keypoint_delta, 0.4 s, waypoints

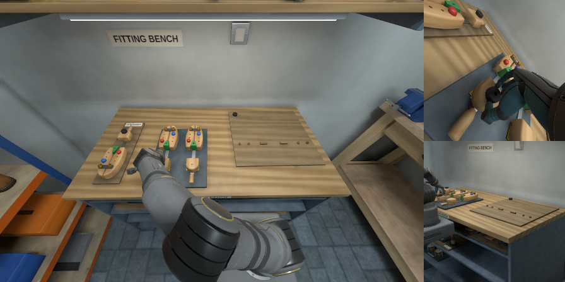R -224 570 350, 1 100 -1, -15 1 99, 23, tips 13 15 91, 14 63 92, 6 37 56. Base. Head 0 49. Camera 624, 0 76 65, 100 0 0

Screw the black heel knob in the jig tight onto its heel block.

R500500500521500519474499482t500500500i499501500m500500505 B500499500 E498499
